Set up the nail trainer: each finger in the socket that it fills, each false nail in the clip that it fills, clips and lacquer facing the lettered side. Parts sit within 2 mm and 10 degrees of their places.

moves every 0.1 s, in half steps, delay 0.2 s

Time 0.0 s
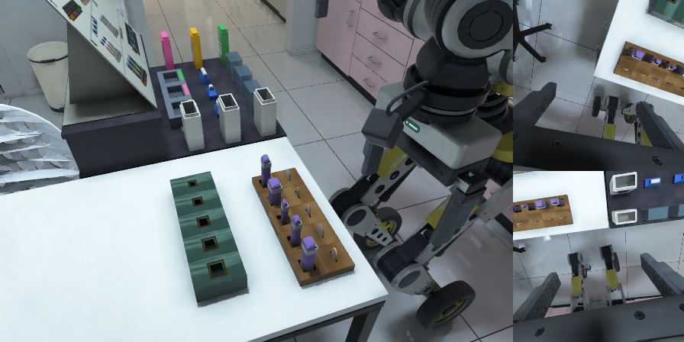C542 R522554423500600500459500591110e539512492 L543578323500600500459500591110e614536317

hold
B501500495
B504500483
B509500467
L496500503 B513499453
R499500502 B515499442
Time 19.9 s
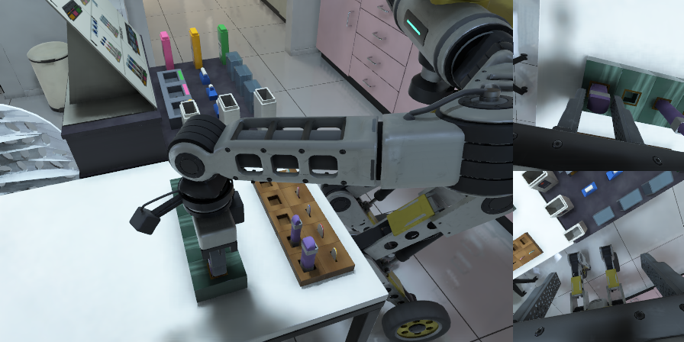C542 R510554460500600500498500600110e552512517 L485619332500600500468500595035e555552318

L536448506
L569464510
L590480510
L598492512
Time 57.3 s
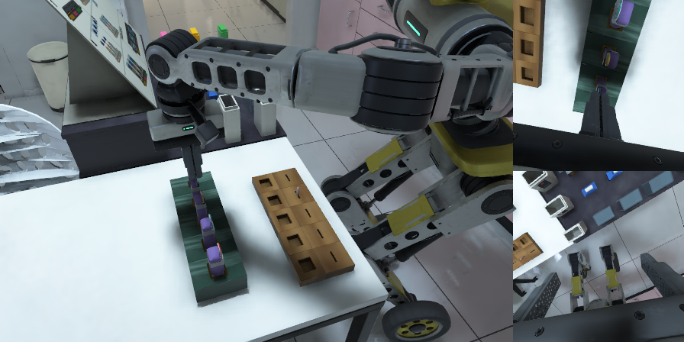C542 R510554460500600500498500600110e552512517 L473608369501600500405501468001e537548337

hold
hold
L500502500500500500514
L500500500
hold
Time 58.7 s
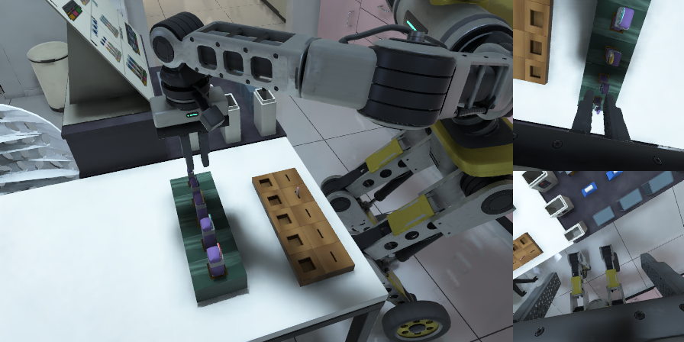C542 R510554460500600500498500600110e552512517 L477602370500600500405500468015e540545334

L598542517
L595544517
L595546517
L591548517e527512476
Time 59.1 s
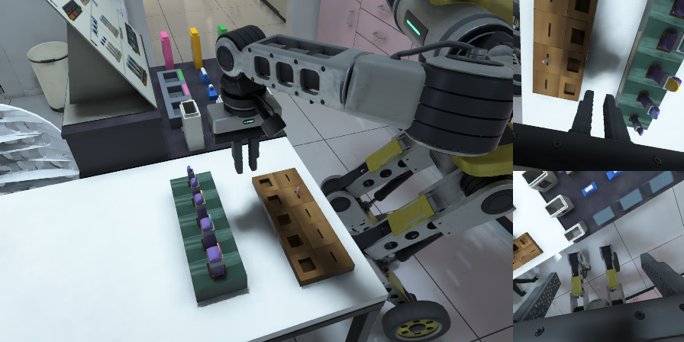C542 R510554460500600500498500600110e552512517 L498609373499600500405499468015e550546324

L574546515e518512484
L552538510e510512490
L528524504
hold
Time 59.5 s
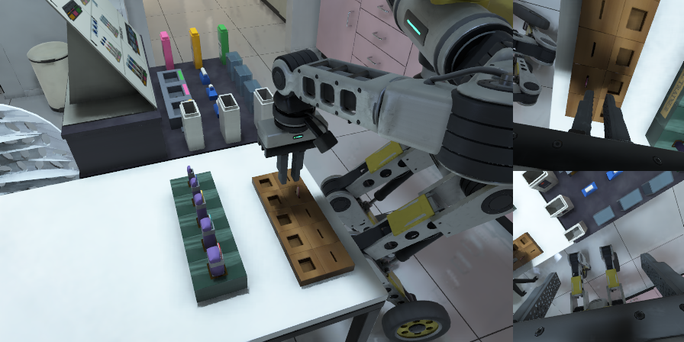C542 R510554460500600500498500600110e552512517 L517619377499600500405499468015e556549318

hold
hold
L500508500
L500516500
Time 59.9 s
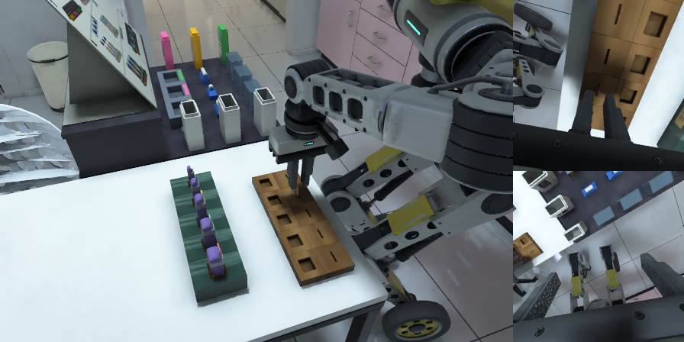C542 R510554460500600500498500600110e552512517 L521622377500600500405500468015e557550317

L500516500
L500512500
hold
L500502500
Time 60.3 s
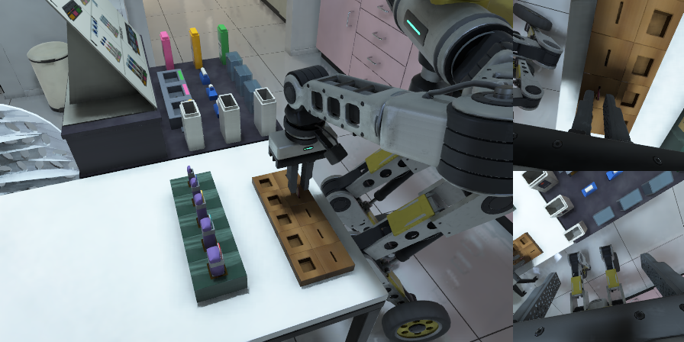C542 R510554460500600500498500600110e552512517 L521625377500600500405500468015e556551317

L500500500500500500485
hold
hold
hold
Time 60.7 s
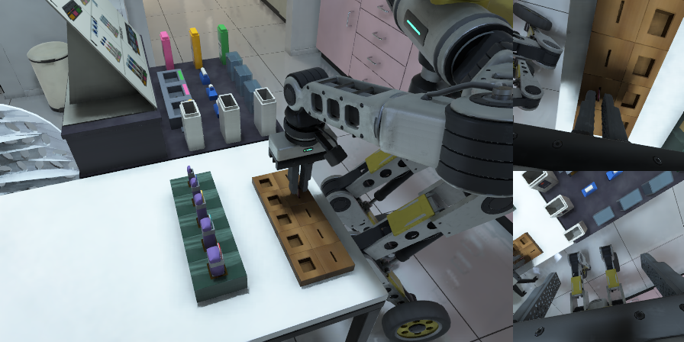C542 R510554460500600500498500600110e552512517 L521626377500600500405500468001e556551317

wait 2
L500472500
L493444501
L460440503
L422452506e467474532
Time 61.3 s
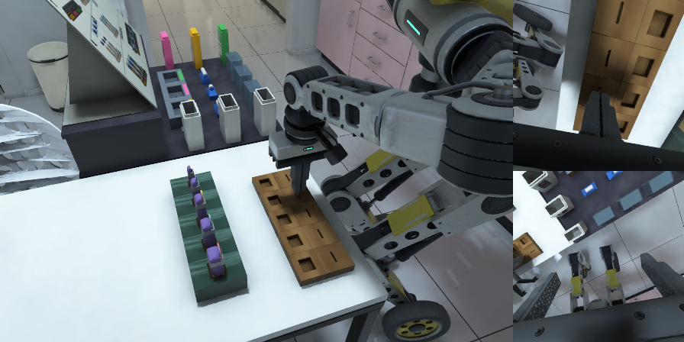C542 R510554460500600500498500600110e552512517 L521623377500600500405500468001e557551317

L403464507e454478543
L399470507e452484547
L399474507
L398476508
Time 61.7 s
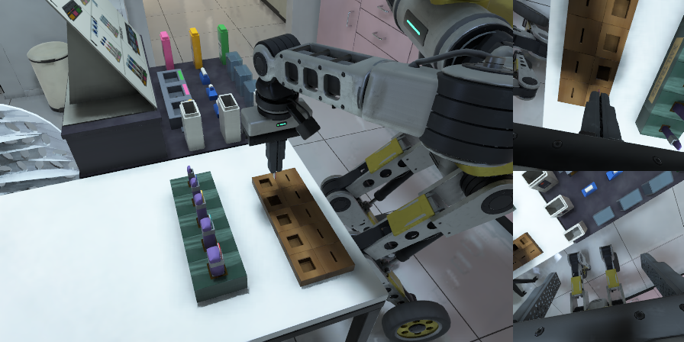C542 R510554460500600500498500600110e552512517 L506612378500600500405500468001e551546323

L396480507
L399484507
L416496504
L436504504
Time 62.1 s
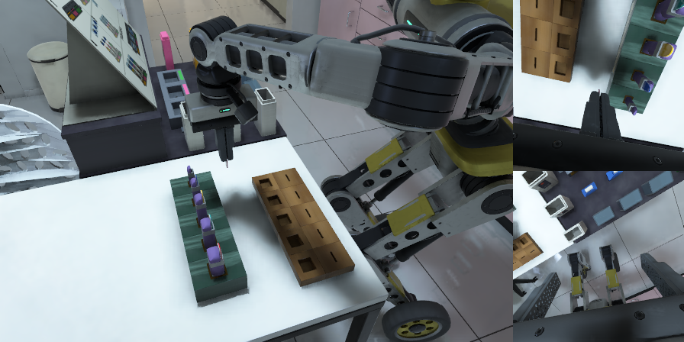C542 R510554460500600500498500600110e552512517 L483607380501600500405501468001e539545335

L465506502
hold
hold
L499500497
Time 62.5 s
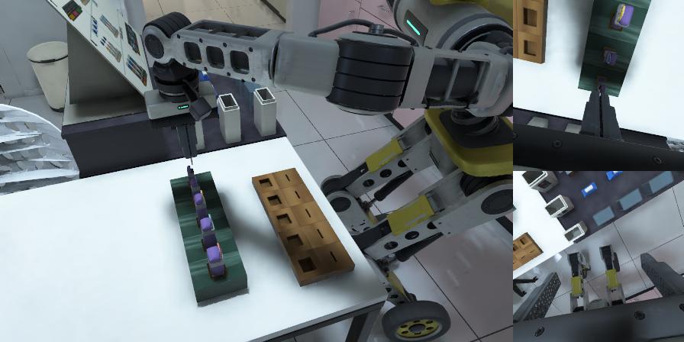C542 R510554460500600500498500600110e552512517 L469606381501600500405501468001e532548346

L498500499
hold
L500502500
L500508500
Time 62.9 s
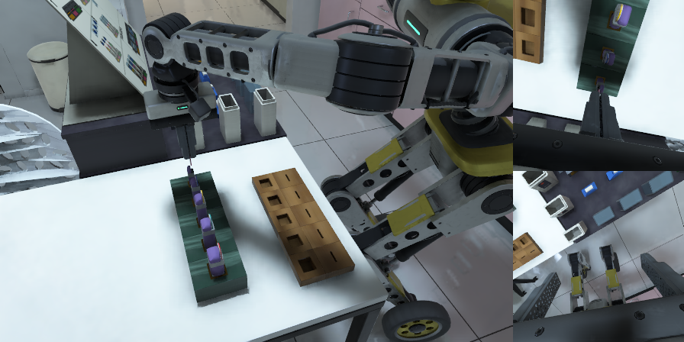C542 R510554460500600500498500600110e552512517 L469606381500600500405500468001e532548346

L500514500501500498500
L498516499
L497516501
L500520500
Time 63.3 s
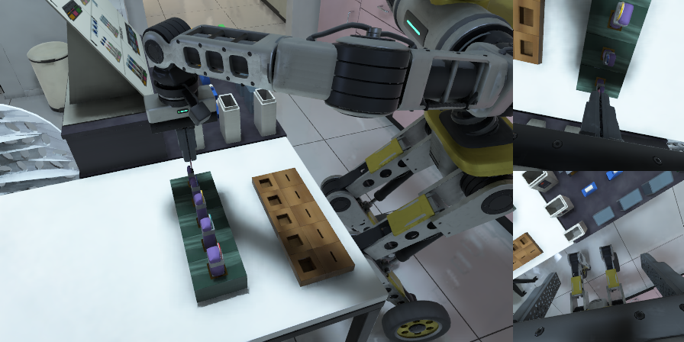C542 R510554460500600500498500600110e552512517 L469608381501600500405501468001e532549346

L500522500
L500514500
L500504500
hold
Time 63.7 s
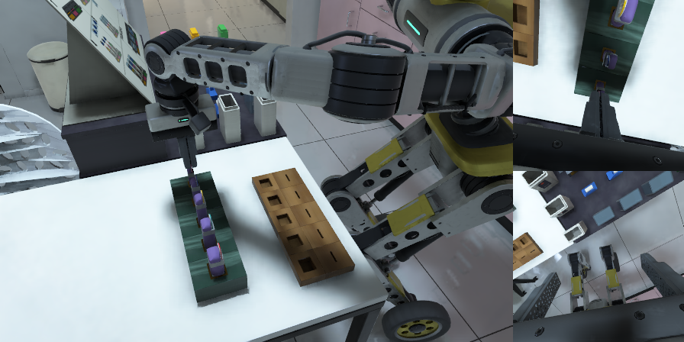C542 R510554460500600500498500600110e552512517 L469612381501600501405501468001e531551346

hold
L500502500500500500514
L500500500
hold
hold
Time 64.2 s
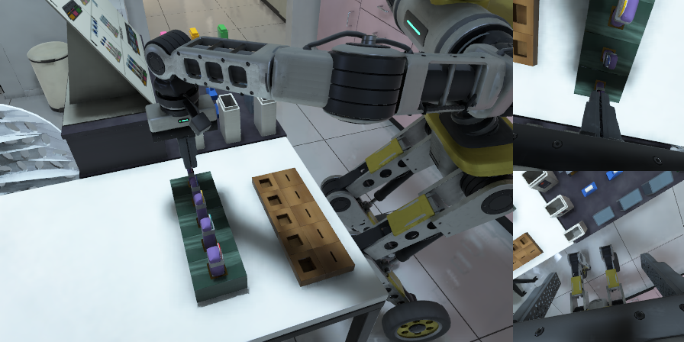C542 R510554460500600500498500600110e552512517 L469612381501600500405501468002e531551346

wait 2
L501472498e503480504
L506444494499500502500
L526434473
L549444447500500500540
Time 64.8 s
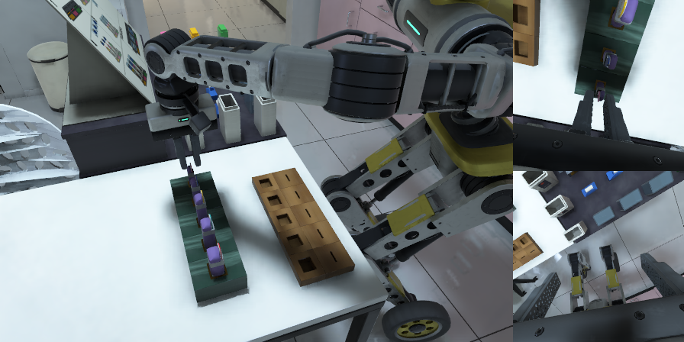C542 R510554460500600500498500600110e552512517 L469612381501600500405501468015e532549346

L564458432500500500540
L571470427500500500540
L573478424501500498540
L573484424501500498540
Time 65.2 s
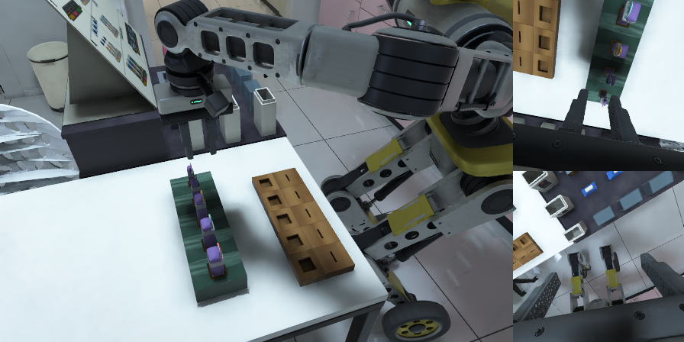C542 R510554460500600500498500600110e552512517 L478598371499600500405499468044e541543334

L573488424498500499540
L573490424498500499520
L573492424
L572494425e578530456
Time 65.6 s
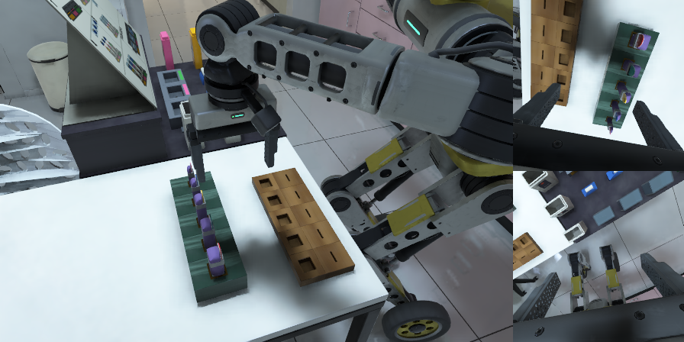C542 R510554460500600500498500600110e552512517 L494594354499600500405499468099e558545318

L563496434e571530466
L552498446e554528477
L531500469
hold
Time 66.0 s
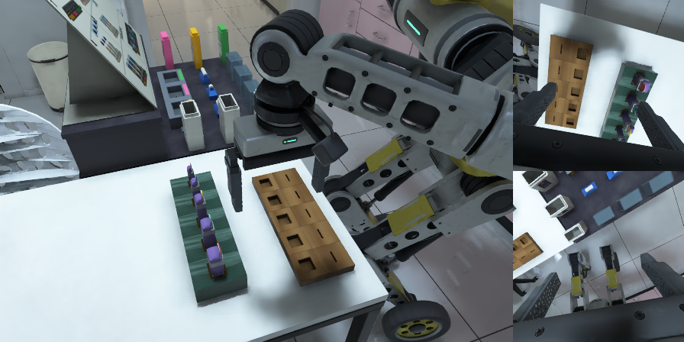C542 R510554460500600500498500600110e552512517 L510592338499600500405499468110e575551309

hold
hold
hold
hold
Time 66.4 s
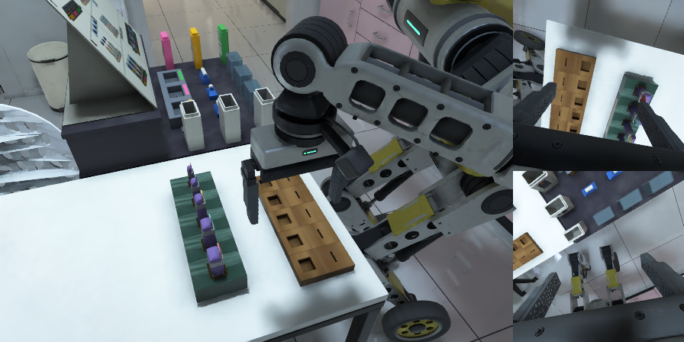C542 R510554460500600500498500600110e552512517 L514592334499600500405499469110e579554307

hold
hold
hold
hold
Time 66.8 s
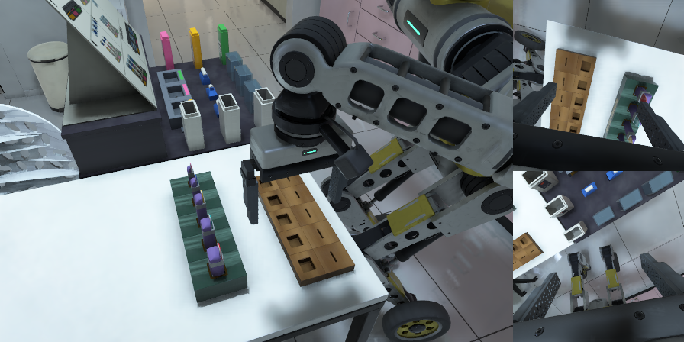C542 R510554460500600500498500600110e552512517 L514592334500600500405500468110e579554307

hold
hold
hold
hold
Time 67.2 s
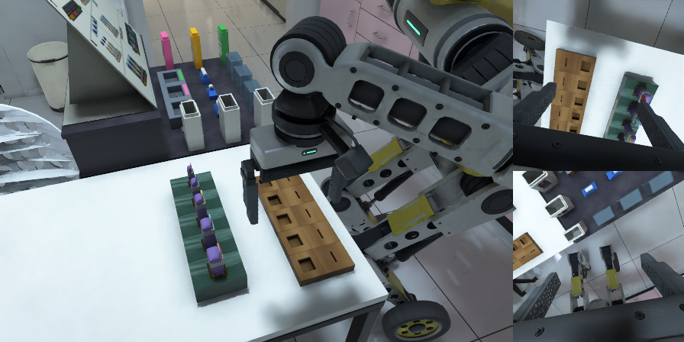C542 R510554460500600500498500600110e552512517 L514592334500600500405500468110e579553307

done
